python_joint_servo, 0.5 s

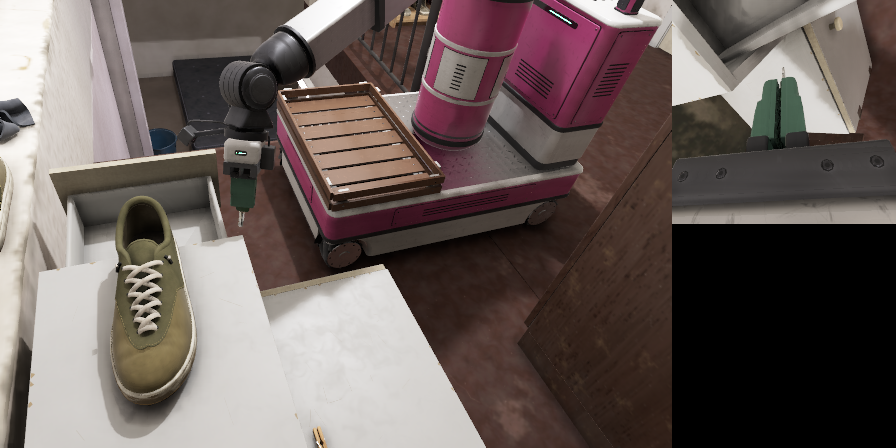R joints -28 74 148 149 20 -55 -139, 681 453 193, 17 41 -90, -33 -83 -44, 2. Camera 789 1034 729, -32 -64 -70, -93 35 11
arm.servo_j([-0.489, 1.290, 0.148, 0.149, 0.353, -0.954, -2.433])
arm.gripper.move(0.002)

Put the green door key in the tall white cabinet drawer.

arm.servo_j([-0.412, 1.279, 0.195, 0.196, 0.454, -1.116, -2.892])
arm.gripper.move(0.000)
